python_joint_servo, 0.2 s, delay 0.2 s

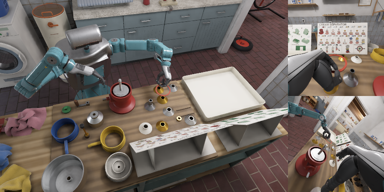R joints 140 39 -63 90 105 -86 13, 558 -121 1095, 11 13 -99, 64 75 17, 96, tips 15 -12 123, 21 106 124, 4 106 125. L joints 117 57 -69 83 100 -63 42, 697 256 947, 2 -64 -77, -100 -2 0, 0, tips 18 -35 106, 19 -53 108, 7 -44 69. Torso joints 60. Base. Camera 1196 -289 1767, -47 40 -79, 60 80 4
right.servo_j([2.441, 0.681, -1.094, 1.577, 1.837, -1.494, 0.228])
right.gripper.move(0.096)
right.move_thumb(0.015, -0.012, 0.123)
right.move_index(0.021, 0.106, 0.124)
right.move_middle(0.004, 0.106, 0.125)
left.servo_j([2.042, 0.989, -1.204, 1.451, 1.743, -1.097, 0.725])
left.gripper.move(0.000)
left.move_thumb(0.018, -0.035, 0.106)
left.move_index(0.019, -0.053, 0.108)
left.move_middle(0.007, -0.044, 0.069)
torso.move(0.060)
base.move(0.000, 0.000, 0.000)

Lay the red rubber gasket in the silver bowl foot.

left.servo_j([2.170, 0.901, -1.157, 1.555, 1.748, -1.229, 0.896])
left.move_thumb(0.018, -0.037, 0.105)
left.move_index(0.019, -0.051, 0.107)
left.move_middle(0.006, -0.043, 0.068)
